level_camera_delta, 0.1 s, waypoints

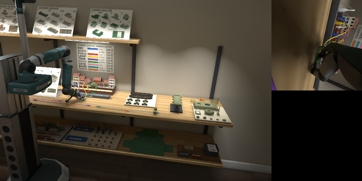R -473 820 1898, 79 60 14, -20 3 98, 1, tips 18 35 105, 19 59 106, 6 43 65. Base. Camera 822, 1 35 94, 100 -4 0

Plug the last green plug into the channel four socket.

R500500500499501501499t501504498i500498500m500501498 B500500500
